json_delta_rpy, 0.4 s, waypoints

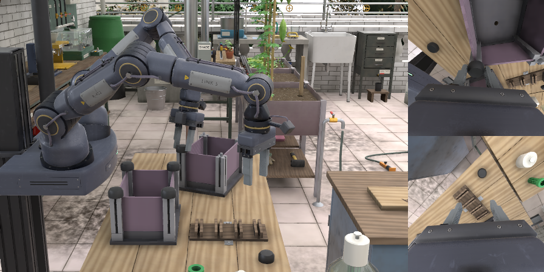R 617 -419 207, 0 0 -100, -59 -81 0, 66. L 412 -14 151, -16 -21 -97, 81 -59 0, 40. Base. Camera 486 -1600 673, 0 96 -29, 100 0 0

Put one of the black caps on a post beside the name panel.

{"right": {"position": {"x": 0.0, "y": 0.0, "z": 0.1}}, "left": {"position": {"x": 0.2, "y": -0.1, "z": -1.6}, "grip": 0.49}, "base": {"forward": 0.1, "left": -0.1, "turn_left": 0.0}}
